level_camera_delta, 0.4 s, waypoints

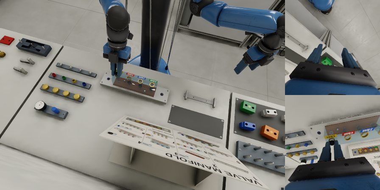R -89 582 389, -10 95 -31, 95 0 -30, 15. L 461 568 414, 0 100 0, 95 0 30, 64. Base. Camera 1534, 3 90 44, 100 -3 0

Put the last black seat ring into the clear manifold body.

R500505500490499503485 L500500500 B500500500
